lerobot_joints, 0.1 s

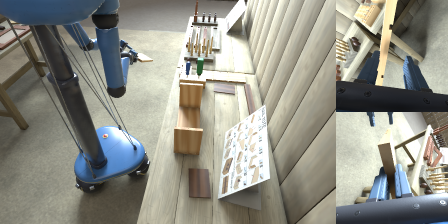R joints -39 -15 114 -15 -40 131, 451 40 162, 76 41 -50, 60 -15 79, 16. L joints 23 18 62 62 -93 21, 549 197 99, 22 -87 -45, -62 23 -75, 46. Torso joints 716. Base. Camera -513 -1069 993, 55 46 -69, 63 -77 -1
{"right_j1.pos": -39.2, "right_j2.pos": -15.5, "right_j3.pos": 114.3, "right_j4.pos": -14.6, "right_j5.pos": -39.8, "right_j6.pos": 131.4, "right_grip.pos": 17, "left_j1.pos": 22.5, "left_j2.pos": 18.2, "left_j3.pos": 62.5, "left_j4.pos": 62.4, "left_j5.pos": -93.4, "left_j6.pos": 20.7, "left_grip.pos": 49, "t1.pos": 716.5, "forward.pos": 0.0, "left.pos": 0.0, "turn_left.pos": 0.0}

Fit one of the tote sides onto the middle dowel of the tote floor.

{"right_j1.pos": -39.2, "right_j2.pos": -16.9, "right_j3.pos": 113.4, "right_j4.pos": -13.2, "right_j5.pos": -37.7, "right_j6.pos": 135.7, "right_grip.pos": 0, "left_j1.pos": 22.3, "left_j2.pos": 18.6, "left_j3.pos": 61.1, "left_j4.pos": 63.3, "left_j5.pos": -92.8, "left_j6.pos": 20.9, "left_grip.pos": 49, "t1.pos": 716.7, "forward.pos": 0.0, "left.pos": -0.1, "turn_left.pos": 0.0}
